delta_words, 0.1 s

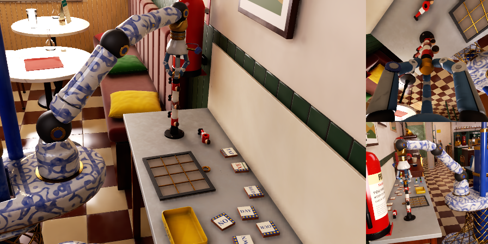R -4 557 1485, 0 100 0, -81 0 -58, 24, tips 0 -20 146, 16 11 145, -18 10 146. Base. Camera 841, 2 46 89, 100 -4 0

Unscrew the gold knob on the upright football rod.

R up 1 cw 1 close 15t500508497i493493496m509494495 B500500500
